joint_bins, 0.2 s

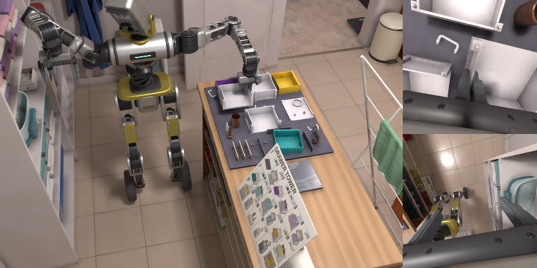R joints 2 137 25 93 -39 106 -159, 322 -336 458, 0 0 -100, 0 -100 0, 110. L joints 104 125 -106 125 81 -91 -1, 188 492 102, 0 1 -100, -3 -100 -1, 4. Torso joints 457. Base. Camera 1748 -80 1547, -67 14 -73, 22 98 -1

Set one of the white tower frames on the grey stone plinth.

128 128 128 128 128 128 128 255 133 113 149 113 144 107 101 0 128 128 128 128
